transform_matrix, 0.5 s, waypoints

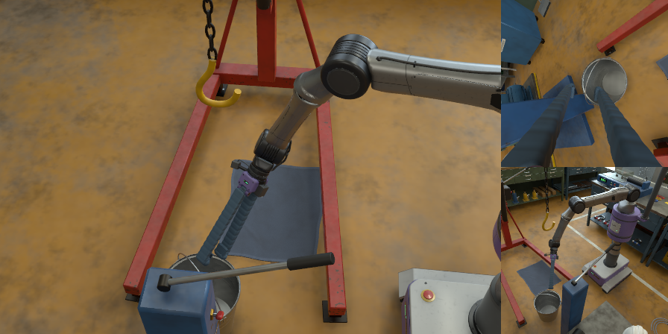R 940 -31 463, 41 46 -79, -45 -65 -61, 70. Camera 643 1008 2198, 10 -63 -77, -99 -13 -3
matrix: 0.792 -0.453 0.410 0.940 -0.608 -0.649 0.457 -0.031 0.059 -0.611 -0.789 0.463; gripper: 0.070

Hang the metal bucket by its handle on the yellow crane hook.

matrix: 0.792 -0.451 0.411 0.973 -0.607 -0.654 0.452 0.014 0.065 -0.607 -0.792 0.377
